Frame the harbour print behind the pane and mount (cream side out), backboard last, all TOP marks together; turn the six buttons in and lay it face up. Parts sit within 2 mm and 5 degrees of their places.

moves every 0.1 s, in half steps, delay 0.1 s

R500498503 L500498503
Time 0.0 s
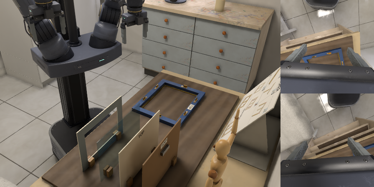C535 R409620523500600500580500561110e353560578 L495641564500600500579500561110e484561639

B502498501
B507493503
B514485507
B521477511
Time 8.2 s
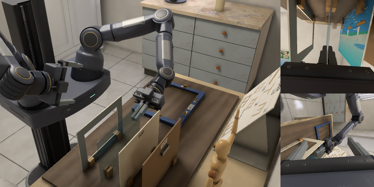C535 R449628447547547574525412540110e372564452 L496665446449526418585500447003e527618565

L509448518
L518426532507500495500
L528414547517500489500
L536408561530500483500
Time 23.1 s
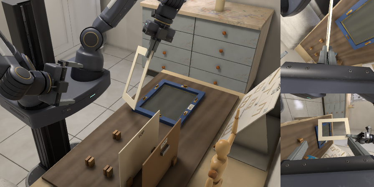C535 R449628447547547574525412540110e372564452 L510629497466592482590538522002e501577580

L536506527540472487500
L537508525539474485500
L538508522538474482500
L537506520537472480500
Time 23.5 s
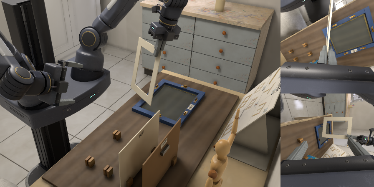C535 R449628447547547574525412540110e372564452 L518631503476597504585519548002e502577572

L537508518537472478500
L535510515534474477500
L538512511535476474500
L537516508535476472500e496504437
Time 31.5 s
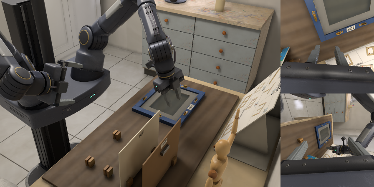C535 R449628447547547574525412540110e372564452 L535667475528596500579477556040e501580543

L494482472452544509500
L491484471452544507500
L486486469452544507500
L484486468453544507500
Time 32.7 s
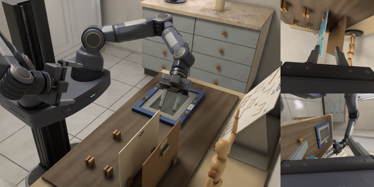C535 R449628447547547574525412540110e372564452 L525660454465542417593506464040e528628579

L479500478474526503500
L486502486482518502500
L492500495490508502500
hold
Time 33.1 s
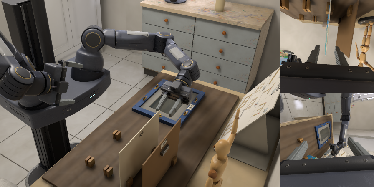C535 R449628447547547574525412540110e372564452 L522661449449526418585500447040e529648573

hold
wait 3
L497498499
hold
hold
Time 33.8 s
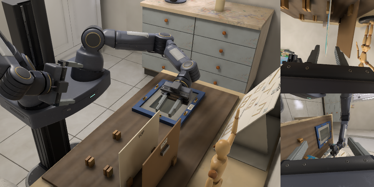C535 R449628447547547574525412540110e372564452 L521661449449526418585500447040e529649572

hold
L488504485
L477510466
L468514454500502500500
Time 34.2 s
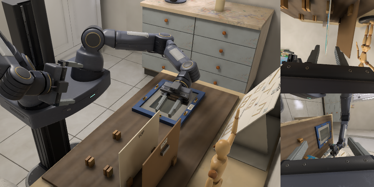C535 R449628447547547574525412540110e372564452 L521661448449526418585500448040e529649571

L467514450499502498488
L469512456
L477508466500500500460
L487504481
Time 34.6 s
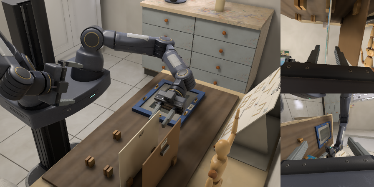C535 R449628447547547574525412540110e372564452 L514664438448526418584500447040e529650563

L493500494
hold
hold
hold
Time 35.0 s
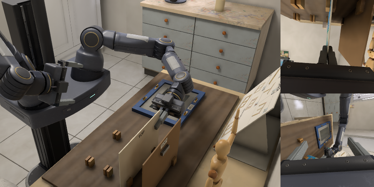C535 R449628447547547574525412540110e372564452 L513665435448526418585500447002e529651560

L499494503
L503474509
L507450519502500499500e504472516
L510432533510498503500
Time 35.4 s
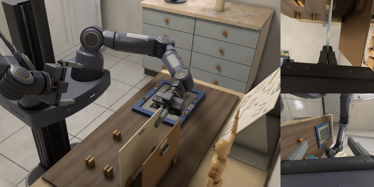C535 R449628447547547574525412540110e372564452 L513662436448526419585500447002e529649561

L513424546521498505500
L512424562534498506500
L512432566543496507500
L512440568546492509500
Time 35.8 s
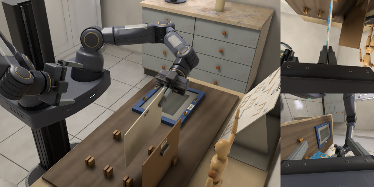C535 R449628447547547574525412540110e372564453 L516647447449540424585513450002e529632567

L515442569548492508500
L516452567547490506500
L515460565546488504500
L517468562546486504500e475438495
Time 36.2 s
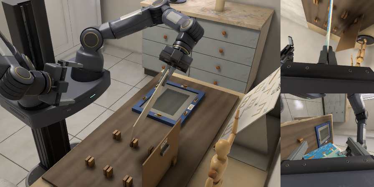C535 R449628447547547574525412540110e372564453 L520636461452562439587533464002e524609571

L520474559546484504500e476448487
L521480556548480502500e477454483
L519484553544480499500
L521486552544478499500
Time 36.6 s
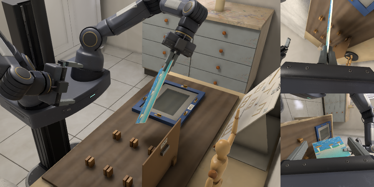C535 R449628447547547574525412540110e372564452 L524631473457580458590543489002e518597569

L522492549544478497500
L522496547543476495500
L519498544542476493500
L520502542541474491500
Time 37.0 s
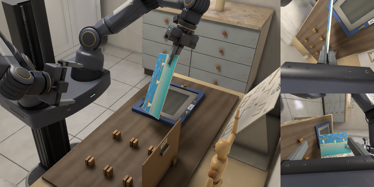C535 R449628447547547574525412540110e372564452 L529629484465591479590539519002e513590565

L519504540541474489500
L518506538538474486500
L518506538539472484500
L518506536538472482500
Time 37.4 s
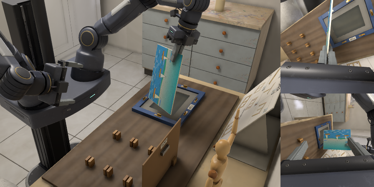C535 R449628447547547574525412540110e372564452 L533630492475597501586521546002e510586559

L516506532536474482500
L516508530535474480500
L515510529536474476500e483492466
L512512526535474474500e475484462
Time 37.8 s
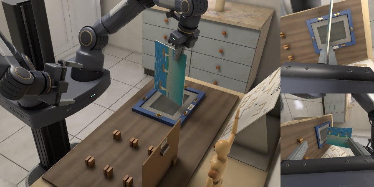C535 R449628447547547574525412540110e372564452 L537632499487596524576494564002e508584554

L511516524533476473500e472484459
L510528522534478470500e475490456
L510542520534480470500e480498452
L508550516534482470500e486506450
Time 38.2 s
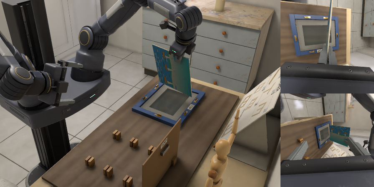C535 R449628447547547574525412540110e372564452 L540637503500588547560462571002e502581546

L507556514532484471500
L504548511525490476500
L501534508517494483500
L500516506
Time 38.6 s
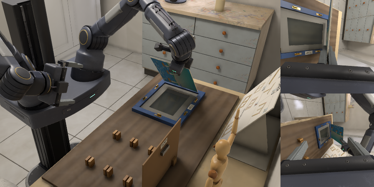C535 R449628447547547574525412540110e372564452 L541648506511576565543438566002e501583536

hold
L499498503500498500500
hold
hold
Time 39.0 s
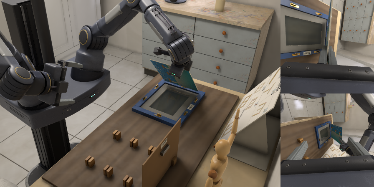C535 R449628447547547574525412540110e372564452 L541650506511574566541436565002e501584535

L503508501503500503500
L506518500505500507500e505518479
L505520502505500507500e499514479
L501514502e496506484
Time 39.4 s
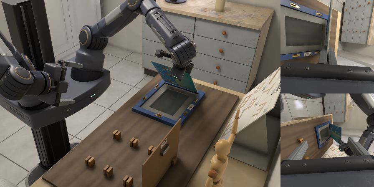C535 R449628447547547574525412540110e372564452 L542652506508573568543436564002e501586533

L501508502
L504502500
R499500503 L506498500
L504498500
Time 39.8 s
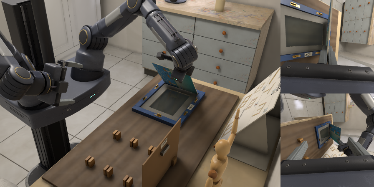C535 R449628447547547574525412540110e372564452 L543654505508573568543436563002e501587531

L500500504499500498500
L496500506498502494500
L492502507497502492500
L491502505496500495500
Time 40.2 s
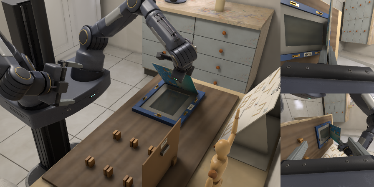C535 R449628447547547574525412540110e372564452 L543654506510573568542436564002e501587531

L495504504
L498504505499500498540
L498502505499500498540
L499500503500500500540
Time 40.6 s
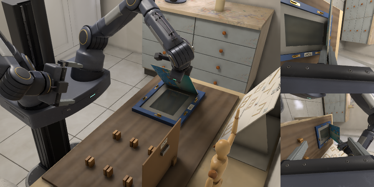C535 R449628447547547574525412540110e372564452 L542655507511574567541435565002e500585532

L499498503500500500540
L499498503500500500540
L499498503500500500526
hold
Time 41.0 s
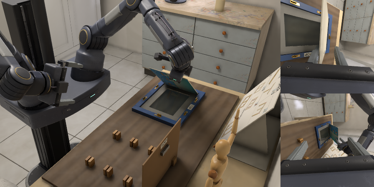C535 R449628447547547574525412540110e372564452 L542655507511574567541435565042e500585532

hold
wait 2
L497500499
L487508483
L477518468
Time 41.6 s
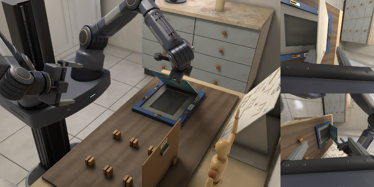C535 R449628447547547574525412540110e372564452 L542655506511574567541435565050e500585532

L469532456
L468542454
L471552455
L473558461
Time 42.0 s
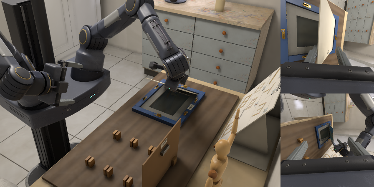C535 R449628447547547574525412540110e372564452 L537662498511574567541435564050e499590525

L480558473
L487552483
L493544492
L494538496
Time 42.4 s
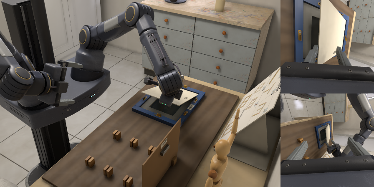C535 R449628447547547574525412540110e372564452 L532674491511573567541435564050e499597518

L496536500
L496534500
L497530499
L495526498
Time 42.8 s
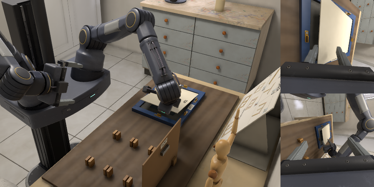C535 R449628447547547574525412540110e372564452 L531682490511574567541435564050e500601515

L492514490
L488502485
L487486483
L487470483498502501490e496496500
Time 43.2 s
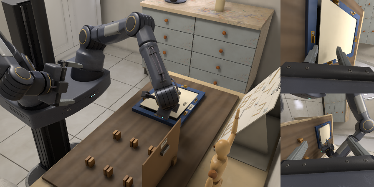C535 R449628447547547574525412540110e372564452 L530686488511574567541435565050e500604513

L492454477492508501500
L496446472484514502500
L505460466472526504500
L513484465462536506500
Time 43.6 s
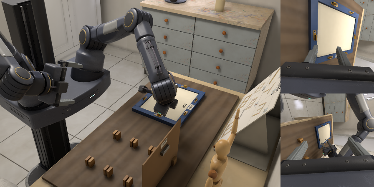C535 R449628447547547574525412540110e372564453 L528677482514578561545440566050e498599514

L516494462455540506500
L517494460451542505500
L516492458451544505500
L514490457452544507500
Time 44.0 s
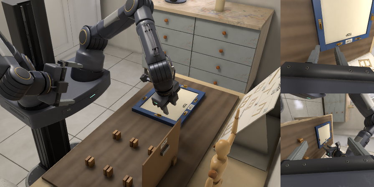C535 R449628447547547574525412540110e372564452 L531675474524593529566463565040e499589526

L512490457452544507500
L512488457449544506500
L511486455449544506500
L507486457452544507500
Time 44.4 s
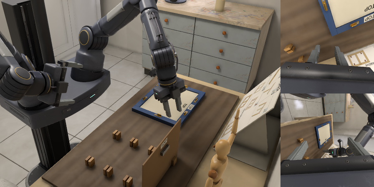C535 R449628447547547574525412540110e372564452 L534673464522597486586487549040e504584542

L507486457452544507500e555544569
L506484459452544507500
L507484461452544507500
L507482461449544506500
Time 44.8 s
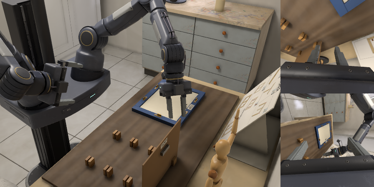C535 R449628447547547574525412540110e372564452 L536670455506586449598504519040e515592556

L505480462449544506500
L506478464451544505500
L504478464451544505500
L503478467451544505500
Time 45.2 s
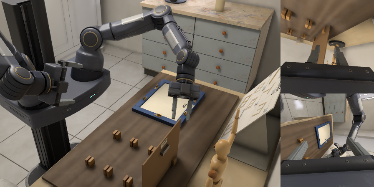C535 R449628447547547574525412540110e372564452 L537666446482562424598510485040e527618566

L502480470453542507500
L500482477459536505500
L498486484469528503500
L498490490479518501500
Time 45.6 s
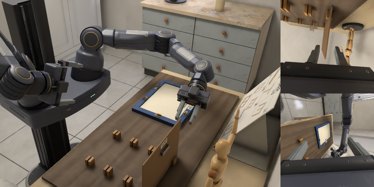C535 R449628447547547574525412540110e372564452 L539662440456534417589504454040e529643559

hold
L497498499498502501500
hold
hold
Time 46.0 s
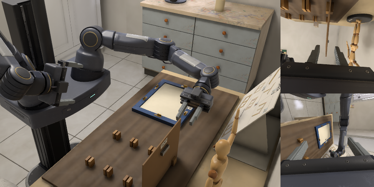C535 R449628447547547574525412540110e372564452 L539661438449526418585500447040e528648554

L486504484
L475508467
L468512454
L467514452500500500488
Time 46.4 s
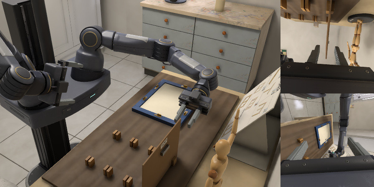C535 R449628447547547574525412540110e372564452 L536662435449526418585500447040e528648551

L469512456
L474510465500500500460
L484504480e493508481
L496500495e497508491
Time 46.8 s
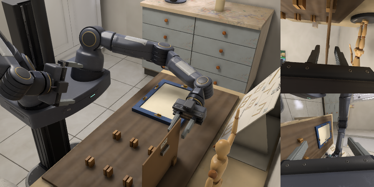C535 R449628447547547574525412540110e372564452 L530665425448526418584500447040e526649544

hold
hold
hold
hold
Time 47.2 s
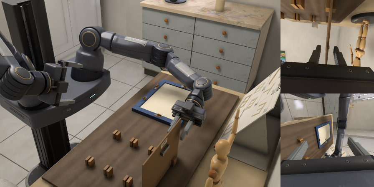C535 R449628447547547574525412540110e372564453 L530665424448526418585500447027e526650543

hold
hold
hold
L499494503
L502474510
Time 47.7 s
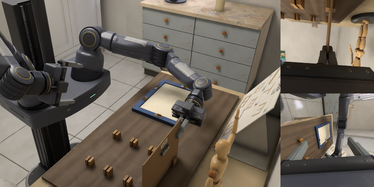C535 R449628447547547574525412540110e372564453 L530665424448526418585500447003e526650543

L505448519502500499500
L501430538509498501500
L495424555518498504500
L484426576533498509500
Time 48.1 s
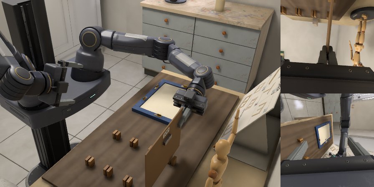C535 R449628447547547574525412540110e372564453 L531654429450531419586502448004e527643547

L479432589544496509500
L480436595548494508500e491396557
L482442590548492508500e482408545
L488452583548490508500
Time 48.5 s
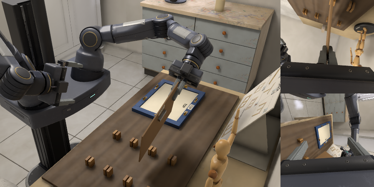C535 R449628447547547574525412540110e372564452 L527641448450552431587523456003e528622560

L491458580547488506500
L496466576546486504500
L501470572546484504500
L505476566546480502500
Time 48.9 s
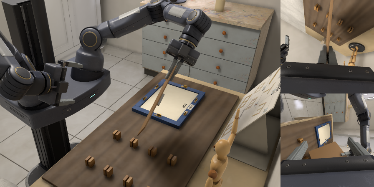C535 R449628447547547574525412540110e372564452 L526633465454572448589539475003e522604566

L508482561545480500500
L511486558544478499500
L514490555544478497500
L513494553543476495500
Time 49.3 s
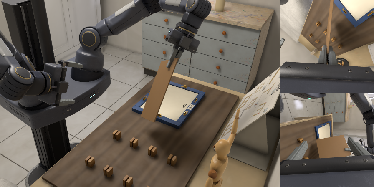C535 R449628447547547574525412540110e372564452 L528630477461586468590542504003e516593565

L514498550542474493500
L515500546540474492500
L516502543539474490500
L515504541539472485500e492492477
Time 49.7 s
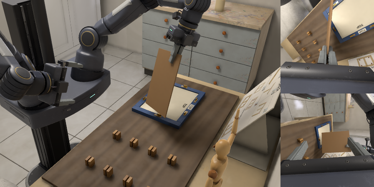C535 R449628447547547574525412540110e372564452 L531630487470595490589532532003e512588561

L516506539539472484500e491494476
L516508537537474484500e490494474
L514506533536474482500e490492472
L514506531537474478500e484486468
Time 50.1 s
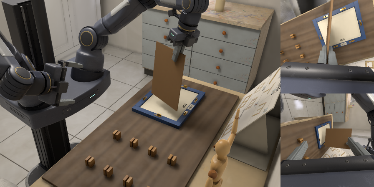C535 R449628447547547574525412540110e372564453 L535631495481597513582509556003e509586557

L512508527534474477500e475480462
L512512526533474475500e473482461
L512516526533476473500e477486460
L511528524535478472500e480494456
